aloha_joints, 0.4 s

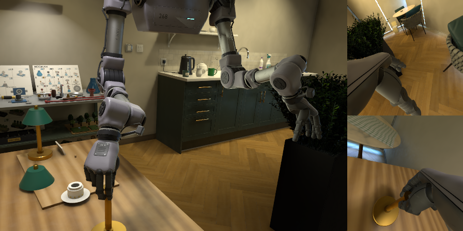R joints -2 7 86 -14 -53 38, 463 -366 903, 0 1 -100, 87 -50 -1, 9, tips 15 34 125, 21 58 126, 5 58 125, -12 42 56, -28 39 52. L joints 19 2 92 146 101 -91, 534 282 1017, 19 -4 -98, 8 -100 5, 96, tips 15 12 123, 26 -105 124, 5 -106 125, -16 -106 122, -40 -102 103. Torso joints 660. Base. Camera 1093 -501 1303, -86 43 -27, 43 90 5
[0.327, 0.032, 1.597, 2.555, 1.762, -1.593, 1.00, 0.015, 0.012, 0.123, 0.026, -0.105, 0.124, 0.005, -0.106, 0.125, -0.016, -0.106, 0.122, -0.040, -0.102, 0.103, -0.033, 0.120, 1.495, -0.248, -0.917, 0.658, 0.09, 0.015, 0.034, 0.125, 0.021, 0.058, 0.126, 0.005, 0.058, 0.125, -0.012, 0.042, 0.056, -0.028, 0.039, 0.052, 0.660, 0.000, 0.000, 0.000]

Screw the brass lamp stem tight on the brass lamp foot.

[0.327, 0.031, 1.598, 2.556, 1.762, -1.593, 1.00, 0.015, 0.012, 0.123, 0.026, -0.105, 0.124, 0.005, -0.106, 0.125, -0.016, -0.106, 0.122, -0.040, -0.102, 0.103, 0.144, -0.005, 1.242, -0.657, -1.283, 1.498, 0.00, 0.017, 0.057, 0.116, 0.020, 0.047, 0.122, 0.005, 0.047, 0.121, -0.012, 0.042, 0.056, -0.027, 0.040, 0.051, 0.660, 0.000, 0.000, 0.000]
